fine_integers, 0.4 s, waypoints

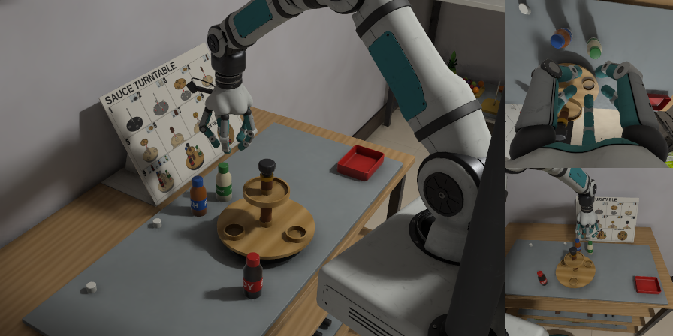R 668 -65 195, 1 -1 -100, -59 -81 0, 45, tips 0 -31 146, 28 -9 147, 18 25 147, -17 24 146, -28 -9 147. Base. Camera -256 758 931, 60 -58 -55, -70 -72 0
66753,-6545,19507,29849,-9677,131,4463,0,-3080,14636,2833,-933,14677,1792,2452,14656,-1749,2408,14644,-2844,-910,14671,0,0,0

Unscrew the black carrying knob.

53459,-4109,26315,26534,-16776,49,4571,0,-3062,14633,2852,-944,14679,1809,2460,14640,-1752,2446,14645,-2862,-921,14672,-13,-25,-1
